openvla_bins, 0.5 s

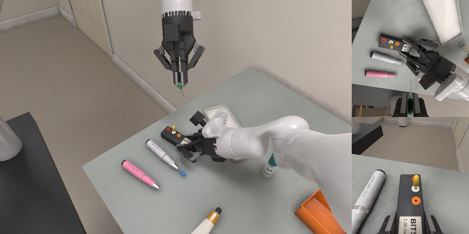R 34 76 720, -62 8 78, 60 -60 54, 35. L 11 -102 615, 6 98 21, 95 1 -31, 7. Camera 613, 1 -66 -75

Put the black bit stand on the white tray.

131 115 109 130 136 128 77 135 136 122 128 127 129 0
